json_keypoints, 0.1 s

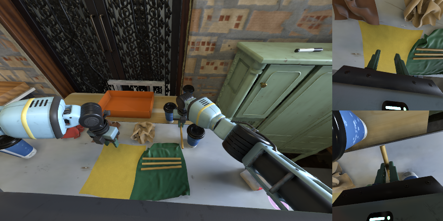R 605 -68 54, -1 0 -100, 2 -100 0, 11. L 414 284 129, 0 0 -100, -13 -99 0, 40. Base. Head 3 45. Camera 161 4 629, 71 4 -71, 5 -100 0
{"right": {"points": [605.4, -68.4, 173.9, 604.2, -52.6, 54.0, 604.9, -83.2, 53.8]}, "left": {"points": [414.3, 284.4, 249.5, 410.3, 254.2, 129.6, 418.0, 313.9, 129.4]}, "base": [0.0, 0.0, 0.000], "head": [0.054, 0.786]}

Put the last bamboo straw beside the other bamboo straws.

{"right": {"points": [596.4, -42.8, 195.9, 594.9, -29.4, 76.0, 595.5, -55.3, 75.9]}, "left": {"points": [414.3, 284.5, 249.2, 410.4, 254.4, 129.3, 418.1, 314.0, 129.2]}}
